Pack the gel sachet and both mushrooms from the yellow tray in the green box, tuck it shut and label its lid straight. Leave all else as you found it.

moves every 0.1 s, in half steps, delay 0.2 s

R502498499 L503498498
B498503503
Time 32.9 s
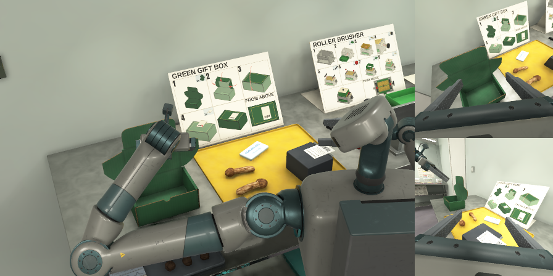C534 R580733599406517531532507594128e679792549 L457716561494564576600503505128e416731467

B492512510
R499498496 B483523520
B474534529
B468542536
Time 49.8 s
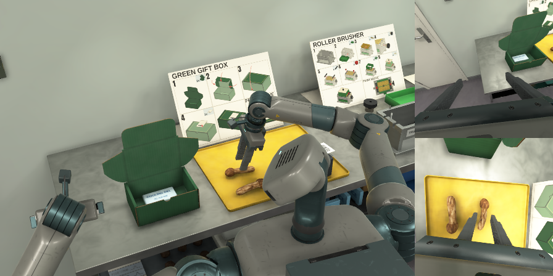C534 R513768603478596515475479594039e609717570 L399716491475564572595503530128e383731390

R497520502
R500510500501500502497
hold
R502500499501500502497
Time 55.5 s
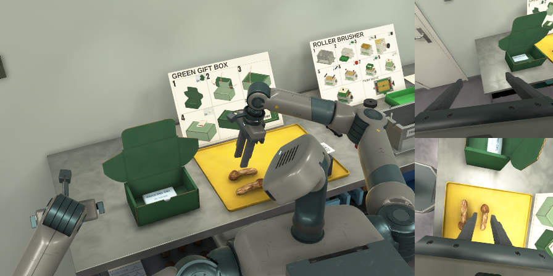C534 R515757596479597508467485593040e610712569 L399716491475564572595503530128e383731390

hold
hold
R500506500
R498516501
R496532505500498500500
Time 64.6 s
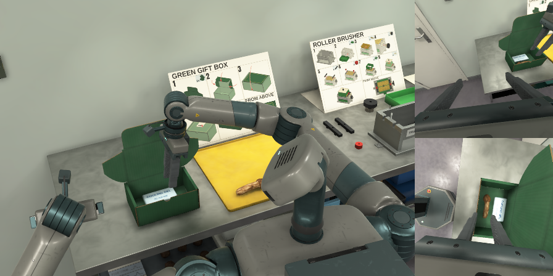C534 R459744559484599500462494592040e555697560 L399716491475564572595503530128e383731390

R632520535504498499500
R631534541503498501500
R628542545502498499500
R628544545503498498500
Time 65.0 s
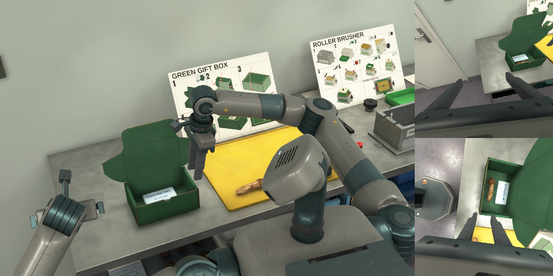C534 R480744563484599505461489592040e576699567 L399716491475564572595503530128e383731390

R629540542505500497500
R629534539507502495500
R626532537505502494500
R617532535505502494500
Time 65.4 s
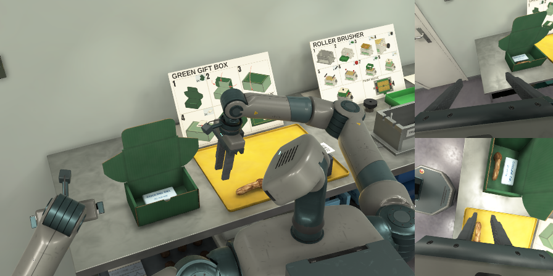C534 R502751571485599508461487591040e597705570 L399716491475564572595503530128e383731390

R594528530505500494500
R569522523
R540512511
hold
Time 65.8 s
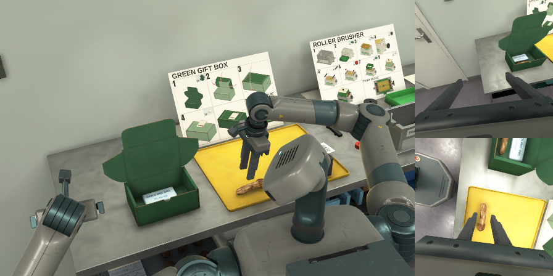C534 R520756577487599511461485591040e612708569 L399716491475564572595503530128e383731390

R506500501
hold
hold
hold
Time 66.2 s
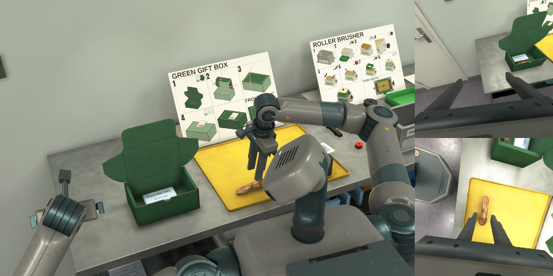C534 R523757578488599511461485591040e614708569 L399716491475564572595503530128e383731390

R503506501
R502516503
R502532506
R500546510500498500500
R498556511
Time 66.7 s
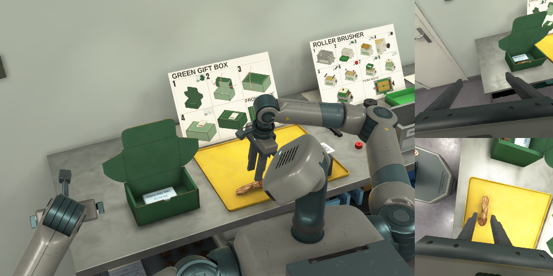C534 R523761579489599511461485591040e614710569 L399716491475564572595503530128e383731390

R498560511
R497554509
R497546507
R498532504
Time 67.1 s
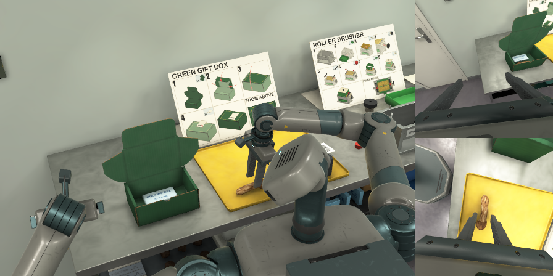C534 R522771581489599511460485590040e614716569 L399716491475564572595503530128e383731390

R500520500
R502510499
hold
hold
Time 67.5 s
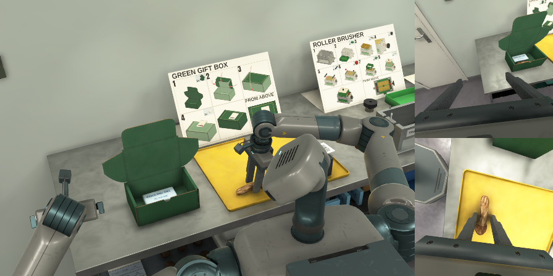C534 R522774581489599511460485590040e614718569 L399716491475564572595503530128e383731390

R502498499500500500497
R502498499500500500496
hold
R502498499500500500497
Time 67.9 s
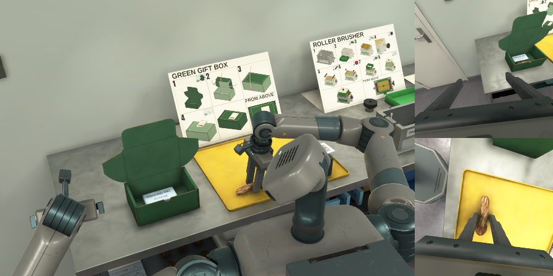C534 R522774581489599511460485590036e614719569 L399716491475564572595503530128e383731390

hold
R502498499500500500497
hold
R503498501501500502497
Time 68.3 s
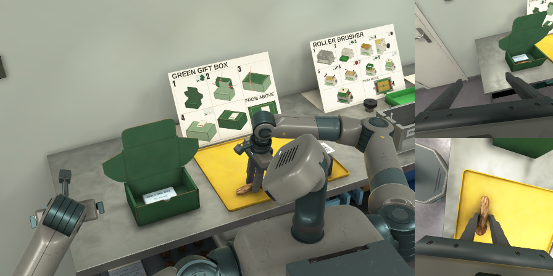C534 R522774581489599511460485590030e614718569 L399716491475564572595503530128e383731390

hold
R503498498500500500497
hold
R502498499500500500497
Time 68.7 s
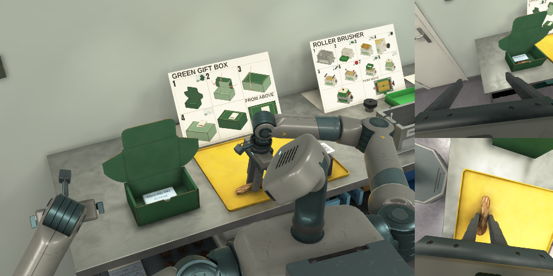C534 R522774582488599511460485590024e614719569 L399716491475564572595503530128e383731390

R502498499
hold
hold
hold
R503486498
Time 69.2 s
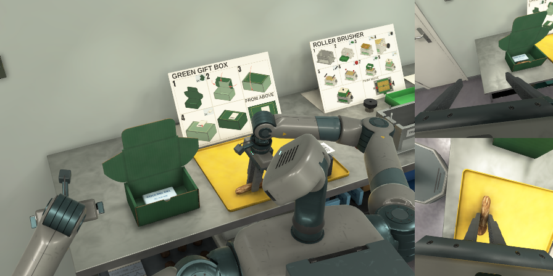C534 R522774582488599511460485590022e614719569 L399716491475564572595503530128e383731390

R503472498
R503448498
R499428496
R487412492501500502500
R466408487504500502500
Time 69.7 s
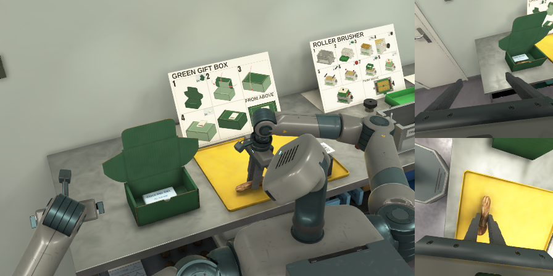C534 R522768581488599511460485590022e614715569 L399716491475564572595503530128e383731390

R437418483506500505500
R409430478508500504500
R389446473506500505500
R377456471508500504500
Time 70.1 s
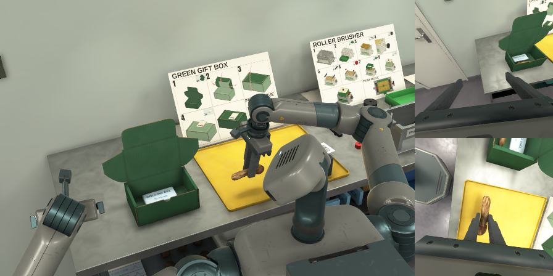C534 R515755580487598514460482590022e605707570 L399716491475564572595503530128e383731390

R372464470508500504500
R372468470509500506500
R370472471510502508500
R370476471513502508500
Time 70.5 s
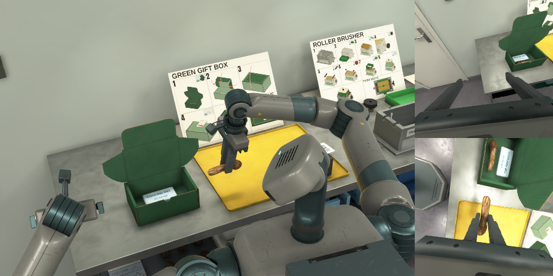C534 R492747574485597518461477589022e585701569 L399716491475564572595503530128e383731390

R370484474516504506500
R370492474516504506500
R374500473516504506500
R384506473513502505500
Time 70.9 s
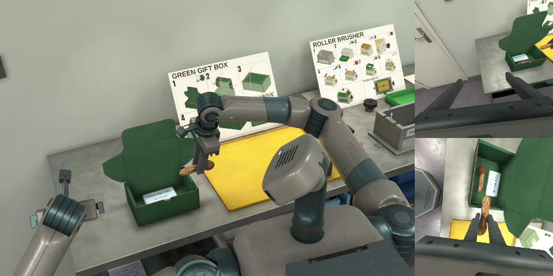C534 R472745571482595524463471588022e564697564 L399716491475564572595503530128e383731390

R407508479
R434506485507500503500
R465502492
R487500495
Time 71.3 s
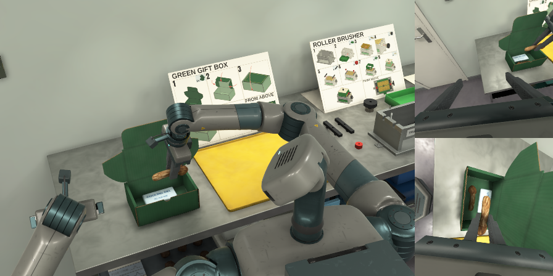C534 R453746567481593531465464586022e548696557 L399716491475564572595503530128e383730390

hold
hold
hold
hold
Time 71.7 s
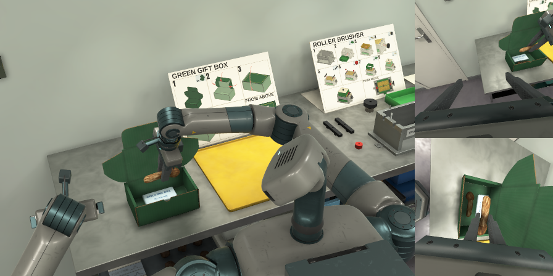C534 R450746566481593532465463586022e546696556 L399716491475564572595503530128e383730390

R499510503
R497524507
R495550513
R490568517
R488582521
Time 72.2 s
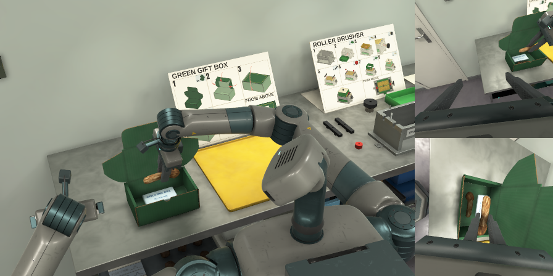C534 R449749567481593532465463586022e546699556 L399716491475564572595503530128e383731390

R486586522
R488576521
R491562516
R495542511501500502500
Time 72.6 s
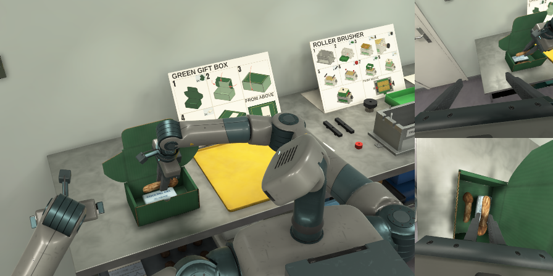C534 R447763571481593532465463586022e544707556 L399716491475564572595503530128e383731390

R499526506
R499512503
R501504502500500500509
R502500499
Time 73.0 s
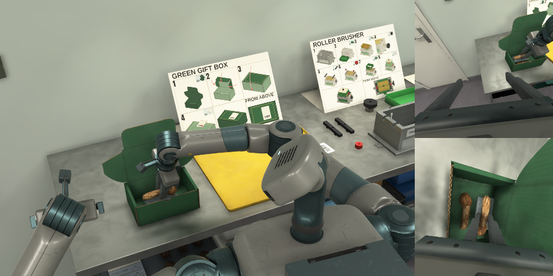C534 R445770572480593532465463586022e544711556 L399716491475564572595503530128e383731390

hold
hold
hold
hold
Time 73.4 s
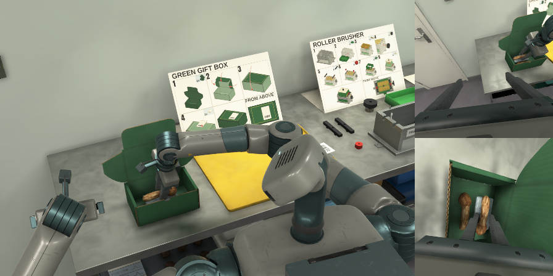C534 R445770573481593532465463586031e544711556 L399716491475564572595503530128e383731390

hold
R504490495 L498494511496504501460
R508474490 L491488526494510502460
R511446485 L481480550487518502460
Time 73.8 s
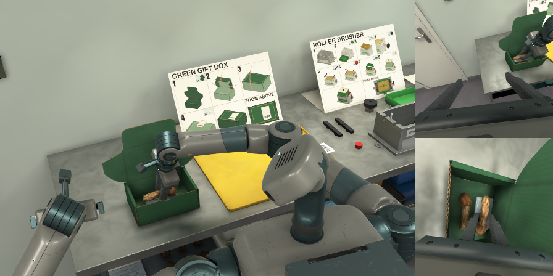C534 R445770573481593532465463586031e544711556 L399716491475565572595503530120e383730390

R517422479 L474476567481526504460
R521404474 L471474581477534506460
R524396471 L475478583477538506484
R534392476493498497500 L482482579479540508500
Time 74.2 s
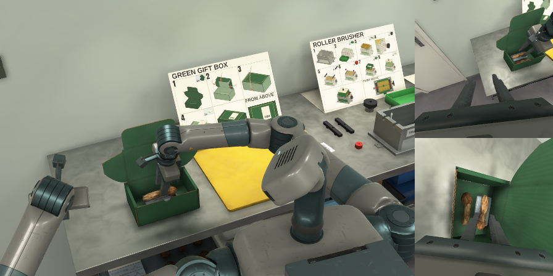C534 R447760570480593532465463586031e545704557 L394713501484571568598507516040e379721398

R547396484488496496503 L490488570480540506500
R566404503478494496500 L500492563483542507500
R580414520472492495500 L510498556483542507500
R589418538469494497500 L518502551486544507500
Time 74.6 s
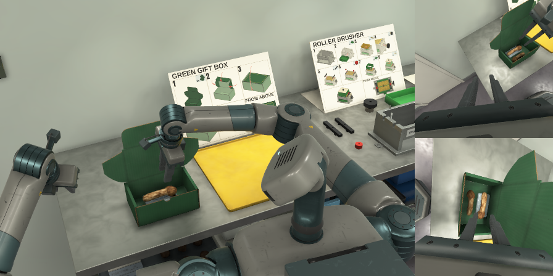C534 R454743567481595527463468587034e550694558 L392711514497579561599511491034e376710409

R587420549467494498500 L523508547486544507500
R578420560470498502500 L529510545489544508500
R565422569471500503500 L534512545489544508500
R547438582473504507500 L535512546489546508500
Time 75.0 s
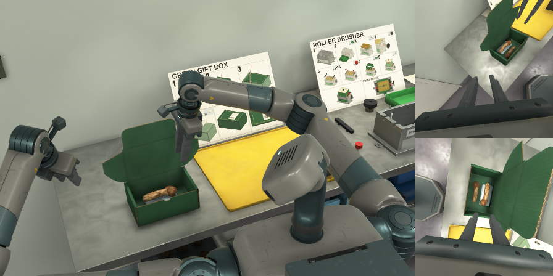C534 R469727576481598506460487590034e561690561 L395713524510585552591513462034e376702418

R530460589476504507500 L537512553489546508500
R514488583481504508500 L536510563489546508500e508442578
R502504567487504506500 L533508572489544508500e513436589
R500510542493504505500 L530504582487544506500e520430603
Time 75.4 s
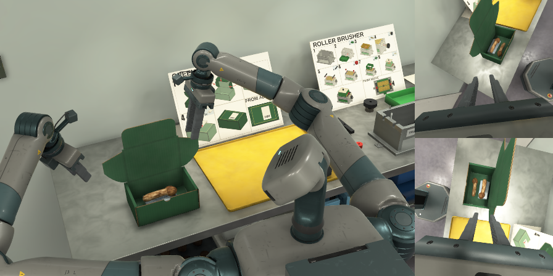C534 R474721589478597493461497592034e561688560 L400715532517589543579513441034e376694428

R500508522497502502500 L525502592486544507500e531424618
R502502506 L521506604484544509500e541422637
L519510611484542509500e555420649
L520520610481540508500e567428653
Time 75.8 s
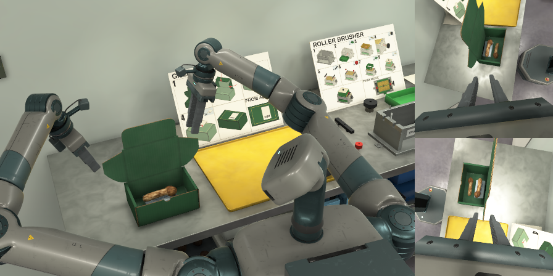C534 R473723595476596490463500593034e558688559 L405716549524593528558509419034e380682447

L519528601481536508500e574444648
L516530579485528506500
L513526554489520505500
L508516526
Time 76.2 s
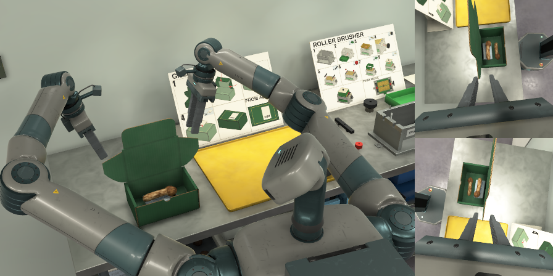C534 R474723595476596490463500593034e558688559 L407720565525596513541502409034e391671471

hold
hold
hold
hold
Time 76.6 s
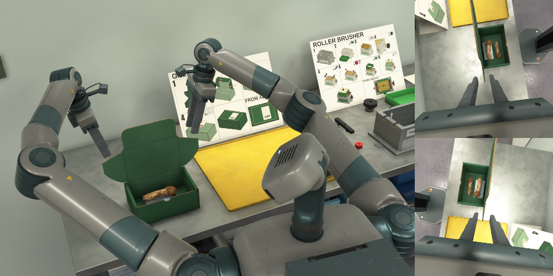C534 R473723595476597490463500593034e558688559 L408723568524597510537500407034e394671477

hold
hold
hold
L505494497
R505500497
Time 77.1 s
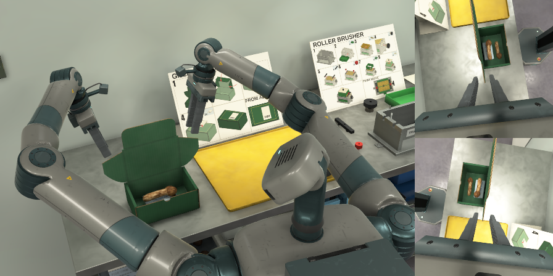C534 R473723595476597490463500593034e558688559 L408723568524597510537500407034e394671477

hold
hold
R503498498
hold
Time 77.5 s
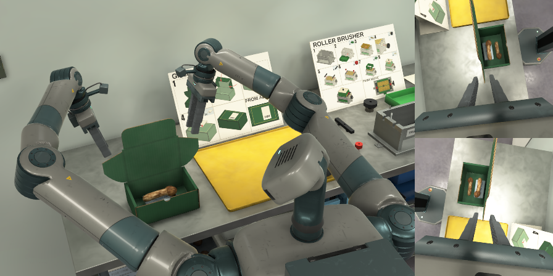C534 R474723595476597490463500593034e558688560 L408722568524597510537500407034e394671476

hold
R499506496 L504506499
R498518494 L508518502
R493538493 L512538504
R488554494 L515554504
R487560492500498500500 L516560506
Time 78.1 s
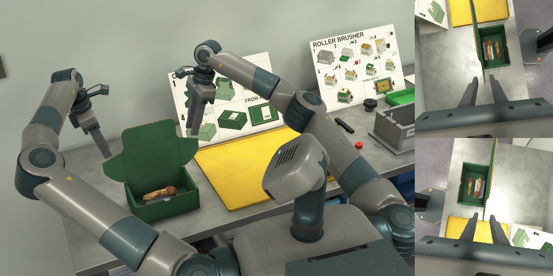C534 R473726594476597490463500593034e558690560 L409725568524597510537500407034e394672477

R487556492500498500497 L515558504500498500497
R490540492 L514544503
R495526493500500500497 L510528500500500500497
L506512498
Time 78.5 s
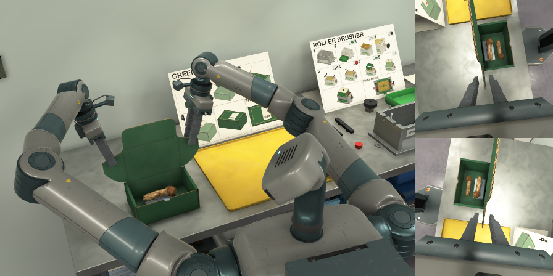C534 R470735594476597490462500592031e558696561 L411735570524597510538500407031e393675477

R502504496500500500497 L504504499500500500497
hold
R503498498500500500497 L503498498500500500497
hold
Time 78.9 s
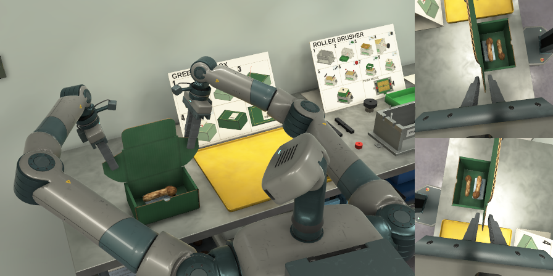C534 R470737593476597490462500592025e558697561 L412737570524597510538500407025e392676477

R503498498501500502497 L503496498500500500497
L502496499
R503498498500500500497 L502496499500500500497
hold
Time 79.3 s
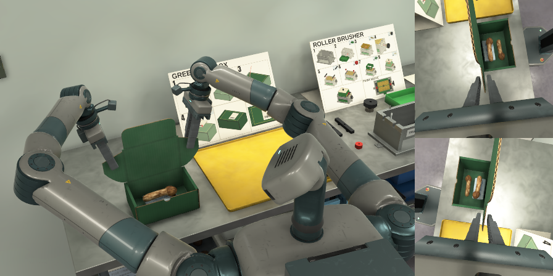C534 R470737593476597490462500593019e558697562 L412737570524596510538500407019e392676477

R503496498500500500497 L503498498500500500497
hold
R503498498500500500497 L503498498501500502497
R503498498
